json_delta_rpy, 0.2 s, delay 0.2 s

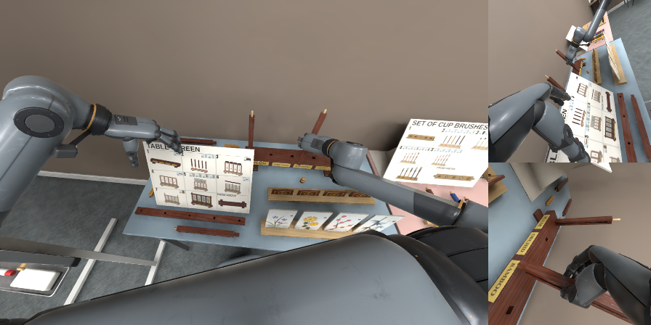R 519 -384 188, 59 -42 -68, 60 80 2, 15, tips 17 30 123, 25 63 124, 6 62 125, -14 42 56. L 444 165 360, 0 0 -100, -30 95 0, 96, tips 17 13 122, 29 -106 123, 6 -107 125, -13 -40 67. Base. Head -12 55. Camera 121 -15 720, 56 -12 -82, -21 -98 0

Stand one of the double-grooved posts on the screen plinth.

{"right": {"position": {"x": 13.1, "y": 9.2, "z": 0.6}, "rotation": {"roll": -3.9, "pitch": -5.2, "yaw": 7.9}, "grip": 0.01}}
